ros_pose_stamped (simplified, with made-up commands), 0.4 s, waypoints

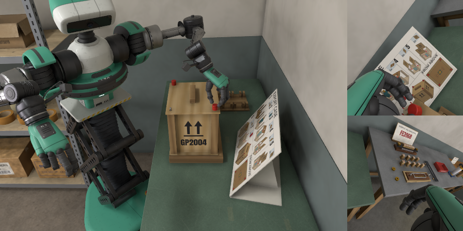R 486 -334 375, 0 0 -100, 100 0 0, 40, tips 15 19 124, 24 74 125, 6 74 125, -10 40 66, -21 40 59. L 489 274 296, 0 -1 -100, -97 -25 0, 19, tips 14 -25 124, 24 -61 125, 6 -58 125, -11 -43 56, -22 -42 51. Base. Camera 1110 -461 899, -64 52 -57, 66 75 -6
right_pose: {position: {x: 0.4863, y: -0.3343, z: 0.3748}, orientation: {x: -0.706, y: -0.709, z: 0.003, w: 0.000}}
right_gripper: {position: 0.0398}
right_thumb: {thumb_x: 0.0148, thumb_y: 0.0194, thumb_z: 0.1244}
right_index: {index_x: 0.0241, index_y: 0.0741, index_z: 0.1255}
right_middle: {middle_x: 0.0061, middle_y: 0.0744, middle_z: 0.1254}
right_ring: {ring_x: -0.0096, ring_y: 0.0403, ring_z: 0.0658}
right_little: {little_x: -0.0210, little_y: 0.0396, little_z: 0.0592}
left_pose: {position: {x: 0.4891, y: 0.2742, z: 0.2965}, orientation: {x: 0.791, y: -0.612, z: 0.002, w: 0.003}}
left_gripper: {position: 0.0194}
left_thumb: {thumb_x: 0.0140, thumb_y: -0.0252, thumb_z: 0.1243}
left_index: {index_x: 0.0241, index_y: -0.0613, index_z: 0.1250}
left_middle: {middle_x: 0.0059, middle_y: -0.0579, middle_z: 0.1253}
left_ring: {ring_x: -0.0105, ring_y: -0.0430, ring_z: 0.0560}
left_little: {little_x: -0.0222, little_y: -0.0419, little_z: 0.0511}
base: {forward: 0.0000, left: 0.0000, turn_left: 0.000}

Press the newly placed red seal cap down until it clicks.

right_pose: {position: {x: 0.4865, y: -0.3344, z: 0.3747}, orientation: {x: -0.706, y: -0.709, z: 0.003, w: 0.000}}
right_gripper: {position: 0.0397}
right_thumb: {thumb_x: 0.0147, thumb_y: 0.0196, thumb_z: 0.1244}
right_index: {index_x: 0.0241, index_y: 0.0741, index_z: 0.1254}
right_middle: {middle_x: 0.0061, middle_y: 0.0744, middle_z: 0.1253}
right_little: {little_x: -0.0207, little_y: 0.0396, little_z: 0.0592}
left_pose: {position: {x: 0.5139, y: 0.2805, z: 0.2958}, orientation: {x: 0.791, y: -0.612, z: -0.003, w: 0.001}}
left_gripper: {position: 0.0404}
left_thumb: {thumb_x: 0.0152, thumb_y: -0.0194, thumb_z: 0.1243}
left_index: {index_x: 0.0241, index_y: -0.0743, index_z: 0.1250}
left_middle: {middle_x: 0.0059, middle_y: -0.0740, middle_z: 0.1253}
left_ring: {ring_x: -0.0105, ring_y: -0.0408, ring_z: 0.0624}
left_little: {little_x: -0.0213, little_y: -0.0397, little_z: 0.0565}
